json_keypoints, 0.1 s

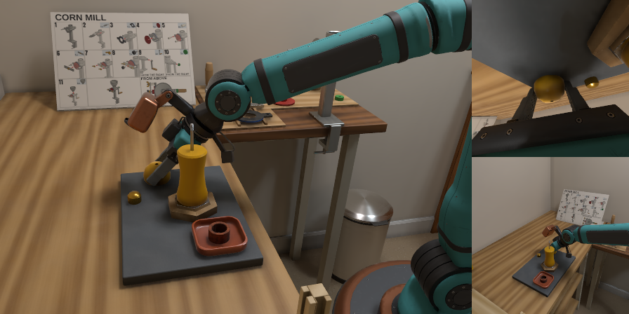R 749 -83 38, 64 -8 -77, 12 99 0, 54. Camera 697 670 454, -13 -88 -45, -99 13 4
{"arm": {"points": [672.4, -74.1, 130.2, 744.6, -120.0, 38.3, 753.1, -46.5, 38.1]}}

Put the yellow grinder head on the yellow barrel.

{"arm": {"points": [672.3, -74.0, 130.4, 745.1, -114.9, 38.4, 752.5, -51.3, 38.3]}}
